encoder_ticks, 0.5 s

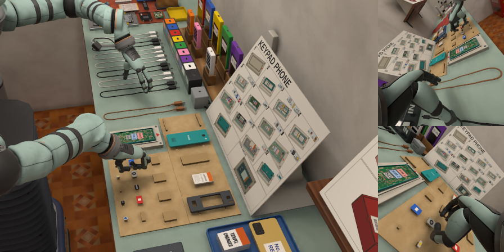R joints 119 100 -117 137 -150 58 -113, 485 -296 33, 4 2 -100, 100 -2 4, 9, tips 15 24 90, 15 55 92, 6 37 63. L joints 84 51 -52 107 96 -79 40, 546 35 72, 0 0 -100, -57 82 0, 81, tips 13 10 103, 18 -89 104, 3 -90 105. Torso joints 126. Base. Camera 396 -1106 922, 21 71 -67, 97 -25 4
3404,3188,711,3604,344,2707,764,9,15,24,90,15,55,92,6,37,63,3003,2626,1452,3271,3138,1144,2502,81,13,10,103,18,-89,104,3,-90,105,126,0,0,2048

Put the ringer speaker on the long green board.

3380,3154,713,3605,292,2741,832,9,15,23,90,15,54,91,6,37,63,3003,2626,1452,3270,3138,1144,2501,81,13,10,103,18,-89,104,3,-90,105,126,0,0,2048
